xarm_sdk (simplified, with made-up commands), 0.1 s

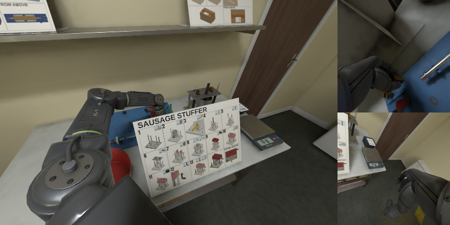R 495 -269 376, -1 0 -100, 100 0 -1, 29, tips 13 10 91, 13 68 91, 6 36 62, -8 34 55, -18 33 50. L 485 404 70, 28 8 -96, 45 87 20, 8, tips 13 -28 104, 21 -48 105, 5 -48 106, -9 -36 47, -18 -35 43. Base. Head 41 40. Camera 118 56 638, 58 49 -65, 65 -76 0
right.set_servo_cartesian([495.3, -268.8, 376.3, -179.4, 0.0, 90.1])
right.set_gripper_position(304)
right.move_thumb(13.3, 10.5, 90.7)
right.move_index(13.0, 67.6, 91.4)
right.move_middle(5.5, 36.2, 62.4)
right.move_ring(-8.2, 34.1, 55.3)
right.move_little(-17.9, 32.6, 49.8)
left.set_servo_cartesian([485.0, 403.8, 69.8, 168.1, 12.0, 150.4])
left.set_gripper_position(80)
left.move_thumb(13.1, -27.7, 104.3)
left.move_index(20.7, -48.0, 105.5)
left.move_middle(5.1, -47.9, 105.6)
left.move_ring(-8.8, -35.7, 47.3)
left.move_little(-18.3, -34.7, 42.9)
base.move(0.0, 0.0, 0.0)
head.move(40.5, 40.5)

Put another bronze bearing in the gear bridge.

right.set_servo_cartesian([495.1, -268.9, 376.4, -179.4, 0.0, 90.1])
right.set_gripper_position(309)
right.move_thumb(12.6, 10.3, 90.5)
right.move_index(13.1, 67.5, 91.4)
right.move_middle(5.5, 36.2, 62.5)
right.move_ring(-8.3, 34.0, 54.6)
right.move_little(-17.7, 32.6, 49.5)
left.set_servo_cartesian([489.9, 418.6, 116.9, 168.1, 11.9, 157.4])
left.set_gripper_position(0)
left.move_thumb(13.9, -41.4, 100.2)
left.move_index(19.0, -40.6, 102.7)
left.move_middle(4.6, -40.2, 101.8)
left.move_ring(-9.0, -36.0, 47.2)
left.move_little(-17.8, -34.0, 43.5)
base.move(0.1, -0.1, 0.0)
head.move(40.4, 40.4)
